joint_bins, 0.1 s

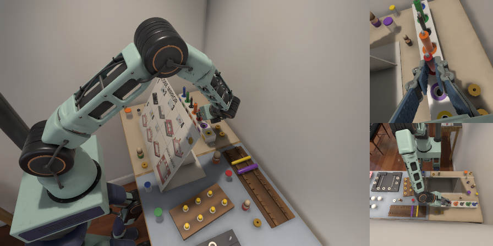R joints 5 49 11 96 53 48 -128, 556 225 85, 0 70 -71, 100 -1 0, 14. Torso joints 341. Base. Camera 226 -401 714, 26 67 -70, 93 -37 0

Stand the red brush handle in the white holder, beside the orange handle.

128 129 128 128 128 128 128 15 128 128 128 128
